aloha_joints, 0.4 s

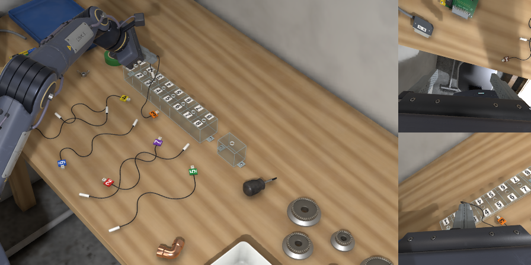R joints -18 47 -1 65 -59 50 82, 716 -150 128, 64 -26 -73, -56 -80 -21, 0. L joints -28 12 -13 97 -17 77 20, 409 181 150, 0 0 -100, 0 -100 0, 110. Torso joints 372. Camera -227 -1017 1191, 55 41 -72, 61 -79 2
[-0.482, 0.208, -0.219, 1.701, -0.301, 1.342, 0.350, 1.00, -0.313, 0.812, -0.017, 1.126, -1.029, 0.866, 1.433, 0.00, 0.372]

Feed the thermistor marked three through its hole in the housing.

[-0.482, 0.208, -0.219, 1.701, -0.301, 1.342, 0.350, 1.00, -0.313, 0.814, -0.020, 1.130, -1.032, 0.860, 1.439, 0.01, 0.372]
